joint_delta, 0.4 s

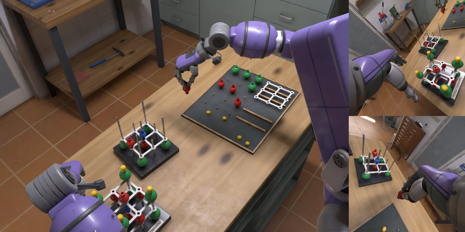R joints 112 74 -85 85 91 -55 -3, 563 -415 206, 4 1 -100, 97 23 4, 3, tips 15 36 124, 23 53 125, 6 55 126, -10 43 56. L joints 103 25 -44 62 75 -86 -24, 645 131 277, 0 0 -100, -62 79 0, 96, tips 15 12 123, 21 -106 124, 4 -106 125, -13 -107 122. Torso joints 458. Base. Camera 246 419 978, 28 -63 -73, -93 -35 -6

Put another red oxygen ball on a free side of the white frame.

R533361520437441450589497t499508497i499497499m500494497r500499500
